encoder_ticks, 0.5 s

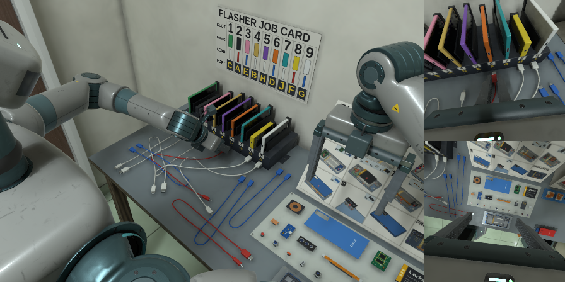R joints 91 57 -62 118 -75 115 -116, 490 -326 287, 0 0 -100, 0 -100 0, 128. L joints 71 35 -90 117 30 -79 82, 672 114 34, 66 -6 -75, -9 -100 0, 15. Torso joints 661. Base. Camera 12 -391 756, 59 50 -64, 64 -77 -1
3085,2696,1346,3389,1196,3359,734,128,2858,2447,1022,3374,2385,1151,2980,15,661,0,0,2048

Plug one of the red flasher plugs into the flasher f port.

3085,2696,1346,3389,1197,3358,733,128,2849,2439,1021,3363,2372,1144,2990,0,661,0,0,2048
